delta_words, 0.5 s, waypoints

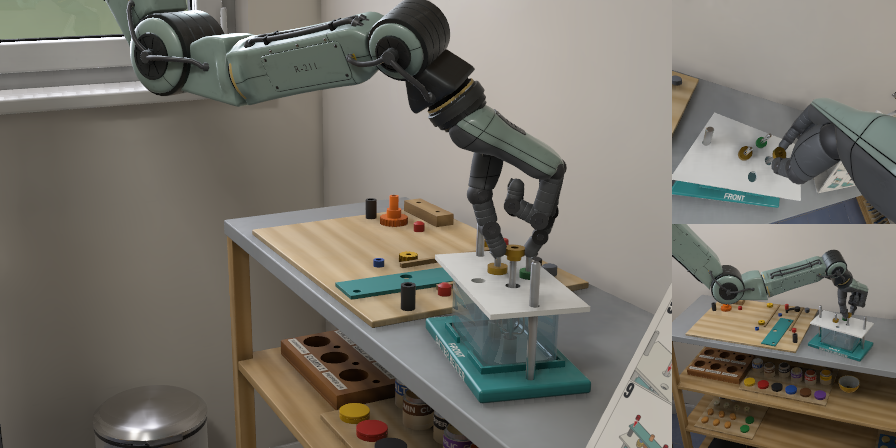R 200 323 1028, 0 100 0, 100 0 -8, 7, tips 20 38 148, 21 74 150, 9 54 75, -13 51 67. Camera 477, 0 28 96, 100 1 0

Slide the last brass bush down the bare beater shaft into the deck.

R down 10 close 7t501510497i501490497m500500500r500500500
